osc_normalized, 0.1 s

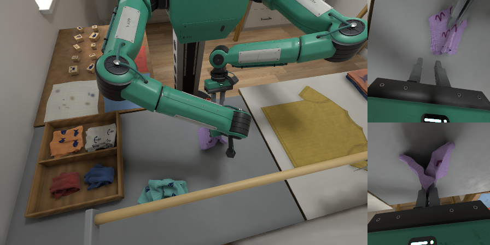R 519 -47 84, -42 -1 -91, 0 -100 1, 3. L 409 -7 111, 40 0 -92, 4 -100 2, 26. Base. Camera 826 -283 719, -50 15 -85, 24 97 3

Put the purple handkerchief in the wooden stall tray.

[0.000, 0.001, 0.044, 0.000, 0.000, 0.000, 0.90, -0.010, 0.038, 0.015, -0.001, 0.013, 0.023, 0.52, 0.000, 0.000, 0.000]
